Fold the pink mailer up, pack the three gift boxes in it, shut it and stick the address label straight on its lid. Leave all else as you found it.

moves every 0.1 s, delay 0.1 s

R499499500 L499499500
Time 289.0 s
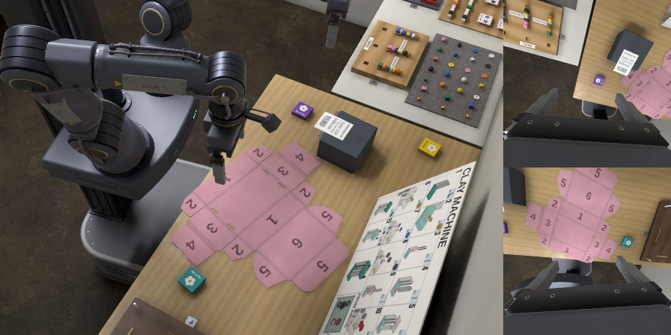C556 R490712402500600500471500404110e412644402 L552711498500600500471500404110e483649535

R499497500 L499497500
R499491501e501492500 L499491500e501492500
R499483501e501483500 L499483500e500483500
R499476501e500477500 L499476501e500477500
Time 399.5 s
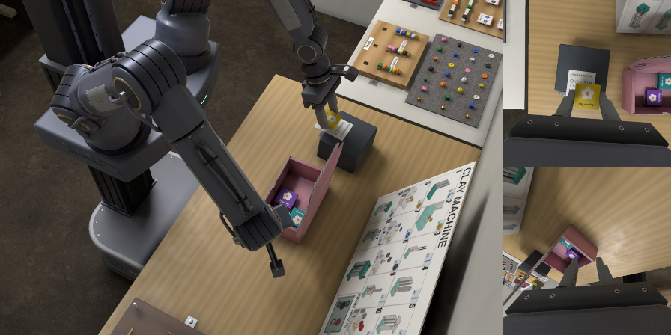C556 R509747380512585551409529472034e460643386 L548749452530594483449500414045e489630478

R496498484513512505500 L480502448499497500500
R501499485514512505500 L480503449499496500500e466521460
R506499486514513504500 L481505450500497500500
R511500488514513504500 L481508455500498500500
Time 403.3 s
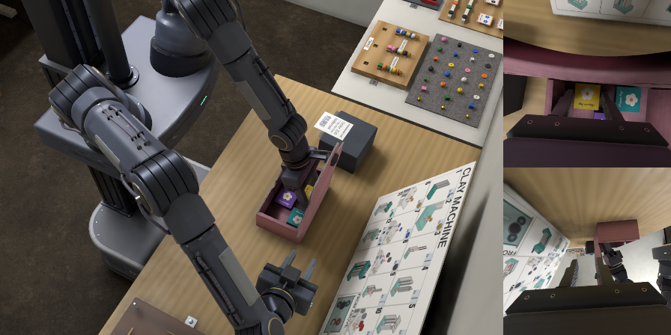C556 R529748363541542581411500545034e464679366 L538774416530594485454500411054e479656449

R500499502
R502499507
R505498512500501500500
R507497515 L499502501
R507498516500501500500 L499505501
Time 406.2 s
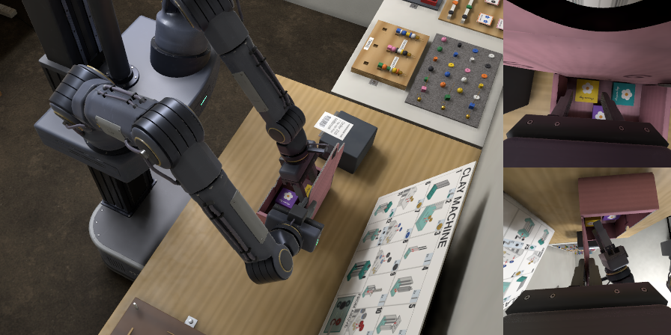C556 R533743393542542581411500546006e466659377 L536764417531593483451500413040e475646455

L499470516495514493468
L502476522495516492500
L503481525495517492500
L505484528494517492500
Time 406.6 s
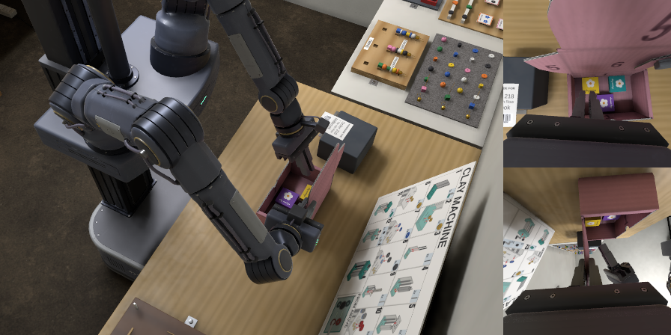C556 R533743393542542581411500546006e466659377 L535752424535589470435500424000e483633471

L508486529494517492500
L512488527494517492500
L517491525495517492500
L521494523495516493500
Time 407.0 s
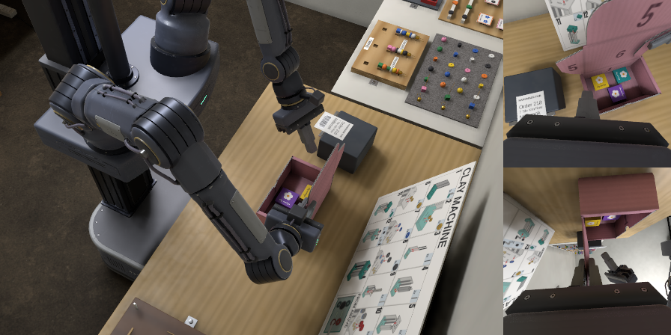C556 R533743393542542581411500546006e466660377 L538747434536582457420503439000e497629488

L523496522494517493500
L525498518494516492500
R499500502 L528499514494516492500
R496500503497500495500 L528501503494517492500
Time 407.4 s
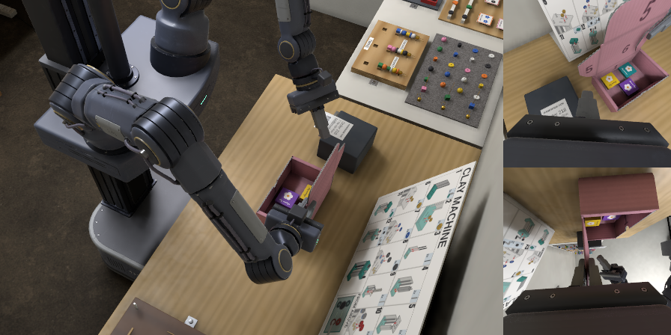C556 R533743393542542581411500546006e466659377 L549745443533574441408510462000e517637518

R493501504494500491500 L526502493495516493500
R492501505494500489500 L517503478496511495500
R493501504495500491500 L505503469498505497500
R495501502497500495500 L492503477
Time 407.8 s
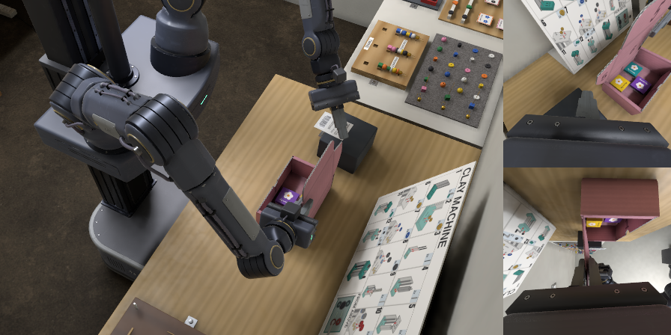C556 R531743395546542578412512546006e464657377 L558746440527568431404516478000e526647528

L486502493
L481502503
R500500501 L478501502
L475500498
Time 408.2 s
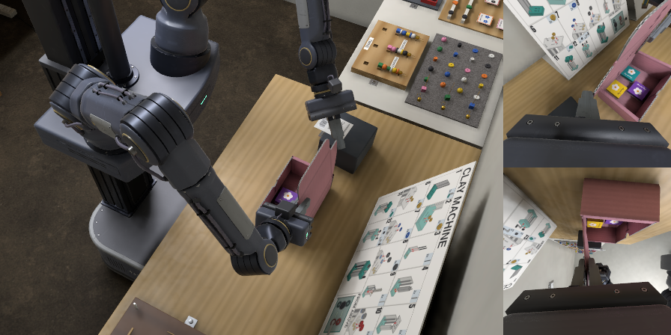C556 R530743395548542577412517545006e462656376 L554748434527567431404517479000e525646521

L475498494
R500501503499500498500 L477498491
R498501503498500495500 L479498491
R496502504496501492500 L482498491
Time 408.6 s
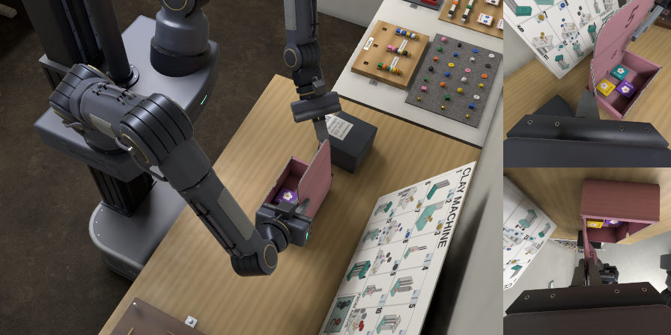C556 R530743395548542577413519545006e462656376 L544748432527567431404517479000e521641512

R494503505494501488500e494497498 L484499493
R492505506492501485500 L487501498
R491506507490500484500 L489504503
R490507507490500483500 L491506505
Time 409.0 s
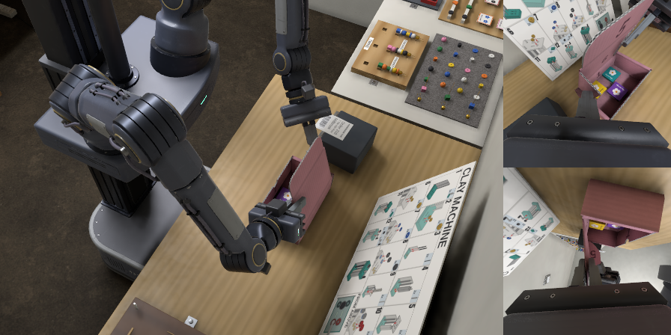C556 R528744396555539574417534543006e460655375 L539748430527567431404517479000e519640508

R490508506491500483500 L491507505
R491509506491500483500 L492508505
R491510506491500483500 L493508505
R492511506490500483500 L494509505
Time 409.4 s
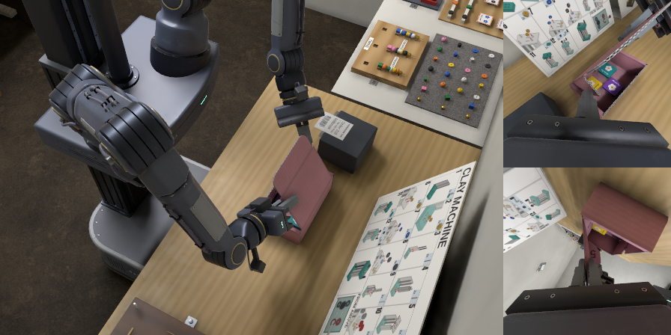C556 R524747398565533569430562536006e454657369 L536751432527567431404517479000e520642506

R492511505491500483500 L494506506
R493510504492500485500 L497495515501501499500
R495509504493500488500 L501482523503502498500
R497506503496500493500 L503471522508504495500
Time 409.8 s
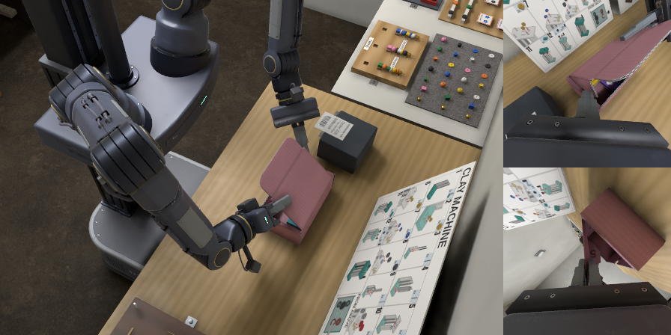C556 R521750400571525565445579529006e452661365 L534753435527567431404517480000e521642507

L503466514513506492500
L502463506515507491500
L501462502516508491540
L498463496516508491540
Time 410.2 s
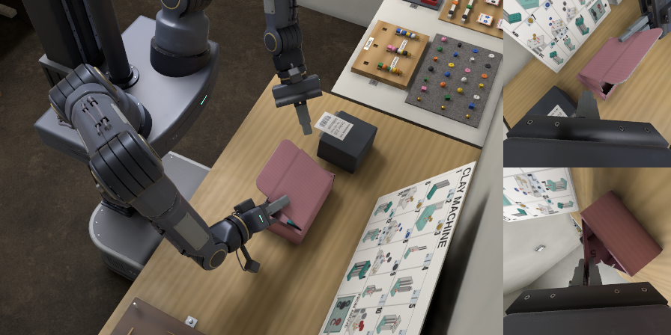C556 R520751400573523564451583526006e451664363 L535738441529576442405530492000e501625513

L495467490515507491540
L489477481515507491540
L485486473515508490539
L482495468516508490500
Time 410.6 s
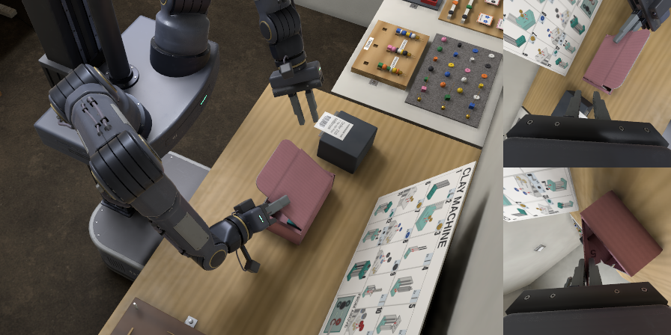C556 R520751400573523564451583526006e451664363 L533727437532583454409540508029e485619506

L480499466516508490500
L481503468515507490500
L481508468515507490500
L483513470511506493500
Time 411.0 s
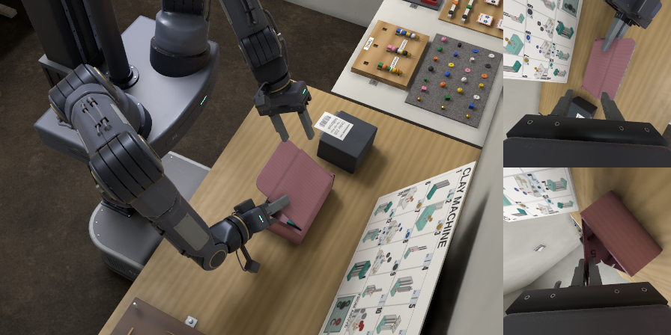C556 R520751400573523564451583526006e451664363 L526726424540587469417548528054e469621487

L483516471507504495500
L488513481503502498500e486515475
L494507491e492508487
L498501498e499502496
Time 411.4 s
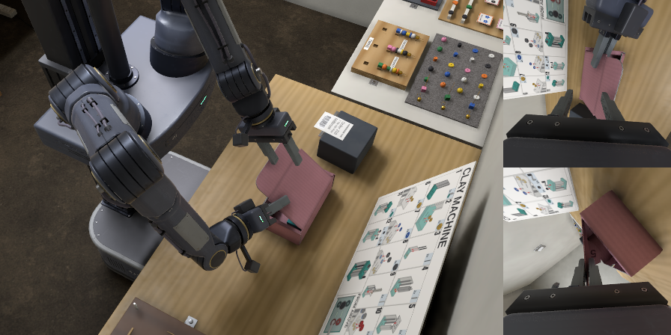C556 R520751400573523564451583526006e451664363 L520732412545587478423550539054e460628472

Le501500499
L500499501500500500500
R499501501500500500500
hold
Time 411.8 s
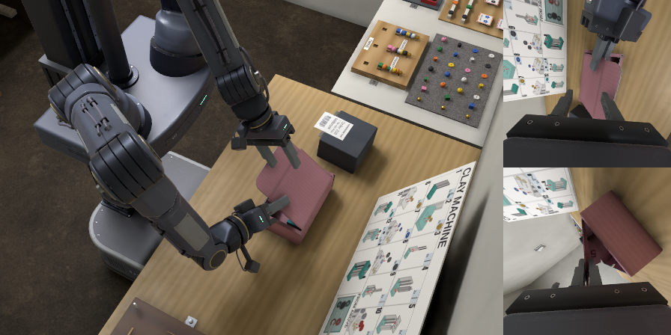C556 R520751400573523564451583526006e451664363 L520733411544587477423550539054e459628471

hold
L495513504500503500500
L492526506500505500500
L493530505
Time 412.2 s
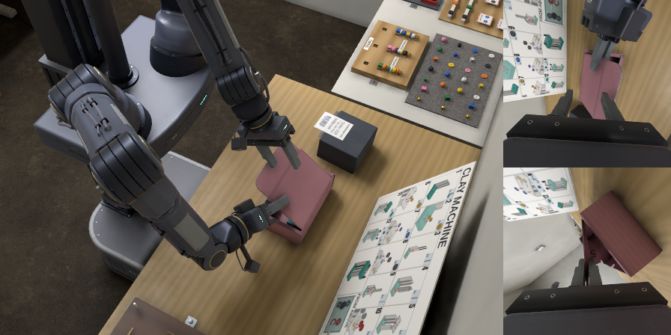C556 R520751400573523564451584525006e451664363 L519736412544587477424550541054e459630469

L497526503
L500527502
L501528501
L505524499
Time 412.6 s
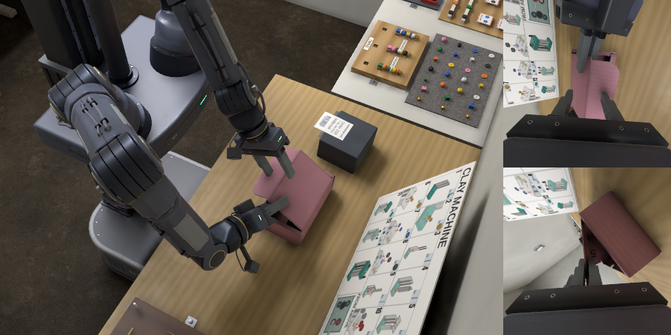C556 R520752400573524564452584524006e451664363 L518745412543587476424550542053e459634464

L511518496
R500499501 L517511492
R499500502500499499500 L517507492
R497503503498499495500 L511503495
